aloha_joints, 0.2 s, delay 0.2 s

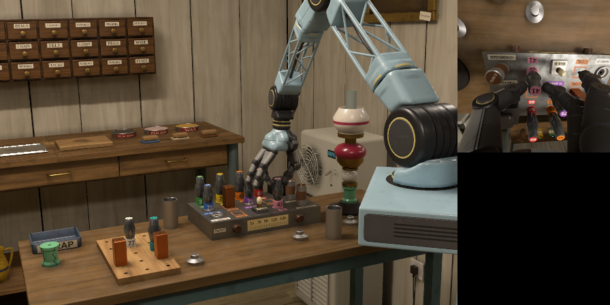R joints 47 43 -3 97 10 40 -98, 531 -520 156, 6 5 -100, 76 65 7, 29, tips 0 -25 174, 30 95 176, 0 27 177, -30 95 176. Torso joints 563. Base. Camera 44 1346 669, 33 -92 -21, -94 -33 -3
[0.823, 0.752, -0.056, 1.694, 0.174, 0.700, -1.706, 0.19, 0.000, -0.025, 0.174, 0.030, 0.095, 0.176, 0.000, 0.027, 0.177, -0.030, 0.095, 0.176, 0.563, 0.000, 0.000, 0.000]

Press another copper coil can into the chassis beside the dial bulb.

[0.820, 0.733, -0.058, 1.695, 0.170, 0.718, -1.701, 0.30, 0.000, -0.036, 0.175, 0.030, 0.114, 0.165, 0.000, 0.035, 0.178, -0.030, 0.120, 0.162, 0.563, 0.000, 0.000, 0.000]
